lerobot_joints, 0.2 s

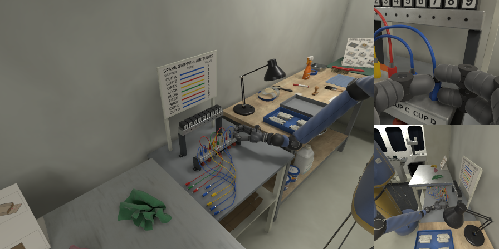R joints 46 52 -104 91 53 -11 151, 844 -299 110, 94 33 -3, 33 -94 2, 1, tips 0 -14 159, 15 6 161, -15 12 161. Torso joints 938. Base. Camera 175 685 941, 63 -55 -54, -69 -72 -7
{"j1.pos": 46.2, "j2.pos": 51.6, "j3.pos": -103.5, "j4.pos": 91.3, "j5.pos": 53.5, "j6.pos": -10.8, "j7.pos": 151.3, "grip.pos": 0, "thumb_x.pos": 0.0, "thumb_y.pos": -14.1, "thumb_z.pos": 158.9, "index_x.pos": 15.2, "index_y.pos": 6.4, "index_z.pos": 160.5, "middle_x.pos": -15.2, "middle_y.pos": 11.8, "middle_z.pos": 160.9, "t1.pos": 937.5, "forward.pos": 0.0, "left.pos": 0.0, "turn_left.pos": 0.0}

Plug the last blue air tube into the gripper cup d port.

{"j1.pos": 46.2, "j2.pos": 51.6, "j3.pos": -103.5, "j4.pos": 91.6, "j5.pos": 53.2, "j6.pos": -11.1, "j7.pos": 150.9, "grip.pos": 0, "thumb_x.pos": 0.0, "thumb_y.pos": -4.1, "thumb_z.pos": 152.9, "index_x.pos": 15.2, "index_y.pos": 0.4, "index_z.pos": 155.5, "middle_x.pos": -15.2, "middle_y.pos": 3.8, "middle_z.pos": 155.9, "t1.pos": 937.0, "forward.pos": 0.0, "left.pos": 0.0, "turn_left.pos": 0.0}
